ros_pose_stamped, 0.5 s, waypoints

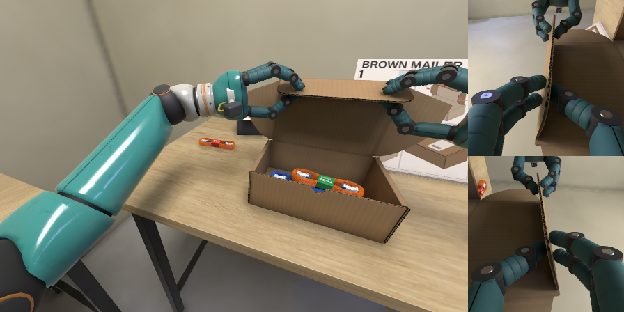R 547 -111 215, 39 91 13, -15 -7 99, 2, tips 0 -7 145, 12 11 147, -12 14 148. L 548 43 217, 38 -92 12, 15 -7 -99, 2, tips 0 9 146, 12 -8 146, -12 -11 147. Base. Head 20 30. Camera 193 31 269, 82 29 -50, 34 -94 0
right_pose: {position: {x: 0.5473, y: -0.1109, z: 0.2150}, orientation: {x: 0.098, y: 0.654, z: 0.725, w: 0.193}}
right_gripper: {position: 0.0023}
right_thumb: {thumb_x: 0.0000, thumb_y: -0.0068, thumb_z: 0.1446}
right_index: {index_x: 0.0115, index_y: 0.0109, index_z: 0.1469}
right_middle: {middle_x: -0.0115, middle_y: 0.0144, middle_z: 0.1480}
left_pose: {position: {x: 0.5482, y: 0.0428, z: 0.2171}, orientation: {x: -0.093, y: 0.658, z: -0.724, w: 0.185}}
left_gripper: {position: 0.0017}
left_thumb: {thumb_x: 0.0000, thumb_y: 0.0094, thumb_z: 0.1456}
left_index: {index_x: 0.0115, index_y: -0.0075, index_z: 0.1458}
left_middle: {middle_x: -0.0115, middle_y: -0.0112, middle_z: 0.1475}
base: {forward: 0.0000, left: 0.0000, turn_left: 0.000}
head: {pan: 0.347, tilt: 0.522}

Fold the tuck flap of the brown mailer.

right_pose: {position: {x: 0.5480, y: -0.1156, z: 0.2456}, orientation: {x: 0.295, y: 0.680, z: 0.672, w: 0.007}}
right_gripper: {position: 0.0410}
right_thumb: {thumb_x: 0.0000, thumb_y: -0.0275, thumb_z: 0.1454}
right_index: {index_x: 0.0115, index_y: 0.0327, index_z: 0.1454}
right_middle: {middle_x: -0.0115, middle_y: 0.0277, middle_z: 0.1467}
left_pose: {position: {x: 0.5489, y: 0.0476, z: 0.2491}, orientation: {x: -0.286, y: 0.687, z: -0.668, w: 0.000}}
left_gripper: {position: 0.0379}
left_thumb: {thumb_x: 0.0000, thumb_y: 0.0278, thumb_z: 0.1456}
left_index: {index_x: 0.0115, index_y: -0.0271, index_z: 0.1459}
left_middle: {middle_x: -0.0115, middle_y: -0.0276, middle_z: 0.1464}
base: {forward: 0.0001, left: 0.0000, turn_left: 0.000}
